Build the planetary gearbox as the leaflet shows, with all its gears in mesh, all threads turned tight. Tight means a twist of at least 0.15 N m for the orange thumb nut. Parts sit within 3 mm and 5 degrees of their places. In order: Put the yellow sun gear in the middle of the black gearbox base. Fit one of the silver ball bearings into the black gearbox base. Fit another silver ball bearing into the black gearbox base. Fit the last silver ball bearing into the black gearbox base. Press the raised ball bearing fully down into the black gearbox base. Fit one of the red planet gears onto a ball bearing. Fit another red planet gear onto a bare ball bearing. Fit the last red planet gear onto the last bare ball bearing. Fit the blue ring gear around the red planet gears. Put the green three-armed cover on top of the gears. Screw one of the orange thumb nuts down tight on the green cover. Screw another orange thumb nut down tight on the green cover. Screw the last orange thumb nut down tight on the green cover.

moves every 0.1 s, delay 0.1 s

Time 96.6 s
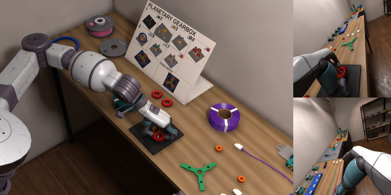C546 R555720328566562542553502415119t521486652i530630654m506630655e467696222 L515784462508600497405509529025t524472633i525410636m509444578e391735537

L500498500
hold
hold
hold
L500500500499499500500
L499500500500496499500
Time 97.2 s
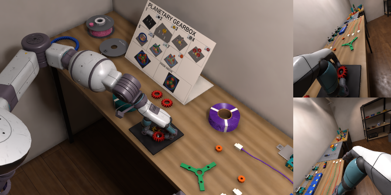C546 R555720328566562542553502415119t521486652i530630654m506630655e467696222 L515784462508600497405509529025t524472633i525410636m509444578e391735537

L499500500500494499500t500493499i501509497
L499500500500493498500
L499500500500493498500
L499500500501493498500
L499500500501493499500
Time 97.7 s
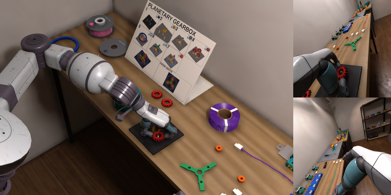C546 R555720328566562542553502415119t521486652i530630654m506630655e467696222 L514784462511599498402511518025t524473634i525411635m509444578e390736537

L499500499500492499500
L499501500500494499500
L500502500
L500503500
L500503500
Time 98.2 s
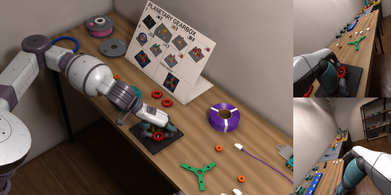C546 R555720328566562542553502415119t521486652i530630654m506630655e467696222 L514784462513599499401513509025t524473634i525411635m509444578e390737537

L500503500
L500504500
L500505500
L500506500
L500507500
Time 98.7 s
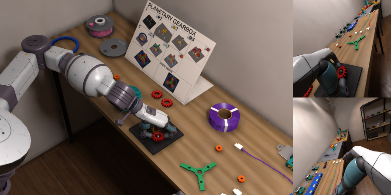C546 R555719328566562542553502415119t521486652i530630654m506630655e467696222 L514785462513599499401513509025t523473633i525411635m509444578e390737537

L501507500
L501500500
hold
hold
hold
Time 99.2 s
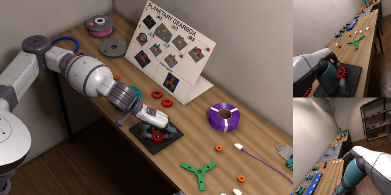C546 R555720328566562542553502415119t521486652i530630654m506630655e467696222 L514786462513599499401513509025t524473634i525411635m509444578e390738537

hold
hold
L500499501
L500498501
L501497500
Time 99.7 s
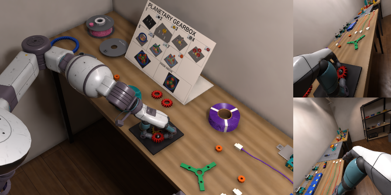C546 R555720328566562542553502415119t521486652i530630654m506630655e467696222 L514785462513599499401513509025t524473634i525411635m509444578e390738537

L501496500
hold
L500498500t502492498i501507498
hold
hold
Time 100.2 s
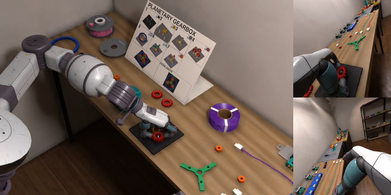C546 R555720328566562542553502415119t521486652i530630654m506630655e467696222 L514784462513599499401513509025t524473634i525411635m509444578e390737537

hold
L501500500501499500500
L502500501503498499500
L502500500503498499500
L502502500
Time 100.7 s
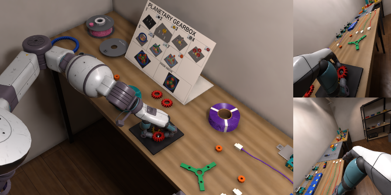C546 R555720328566562542553502415119t521486652i530630654m506630655e467696222 L515784462514599502401513508025t525473634i525412635m509444578e391737537

L501503500
L500503500
L500504500
L500505500
L500505500
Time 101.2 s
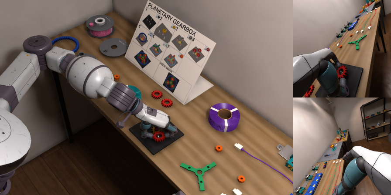C546 R555720328566562542553502415119t521486652i530630654m506630655e467696222 L515784462514599503401514507025t525473633i525411635m509444578e392738536

L500500500
hold
hold
hold
hold
hold
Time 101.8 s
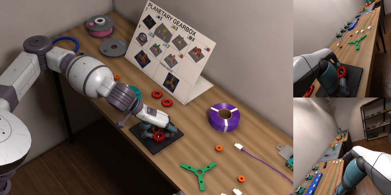C546 R555720328566562542553502415119t521486652i530630654m506630655e467696222 L515784462514599503401513507025t525473633i525411635m509444578e392738536

hold
L501503501
L500505501
L500506500
L500508500
L501501500
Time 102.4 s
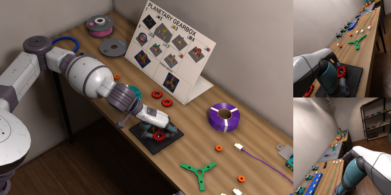C546 R555719328566562542553502415119t521486652i530630654m506630655e467696222 L515785462514599503401514507025t525472632i525411635m509444578e392738536

hold
hold
L500501501t499493499
hold
hold
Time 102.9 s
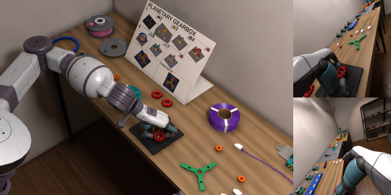C546 R555720328566562542553502415119t521486652i530630654m506630655e467696222 L515785462514599503401513507025t525473633i525411635m509444578e392738536

hold
L500499500
L500498500
hold
hold
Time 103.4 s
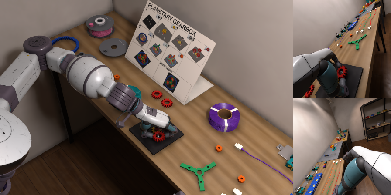C546 R555720328566562542553502415119t521486652i530630654m506630655e467696222 L515784462514599503401513507025t524473634i525411635m509444578e392738536

hold
L500499500500501500500
L500499500500504499500
L500500501500506499500
L500501501499507499500
L500501500499506499500
hold
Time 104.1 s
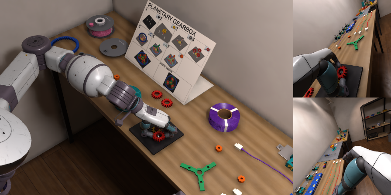C546 R555720328566562542553502415119t521486652i530630654m506630655e467696222 L515784462515599502402514514025t524473634i525411635m509444578e390738537

L500502500
L500503500
L500504500
L500504500
L500505500
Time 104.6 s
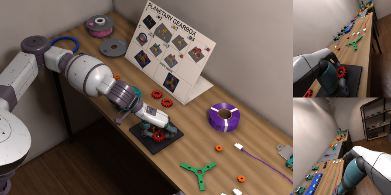C546 R555720328566562542553502415119t521486652i530630654m506630655e467696222 L515784462516599501403515517025t523473633i525411635m509444578e389738537

L500506500
L500500500
hold
hold
Lt502492498
